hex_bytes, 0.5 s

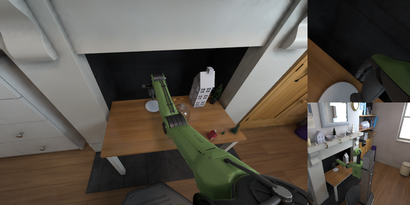R -14 544 612, 2 100 -8, -24 9 97, 39, tips 15 20 125, 24 74 125, 6 74 125, -10 40 66. Base. Head -14 45. Camera 606, 0 70 71, 100 0 0

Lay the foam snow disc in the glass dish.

7FE8379B9800800800978800800800800800800800800800800800800800800800800800
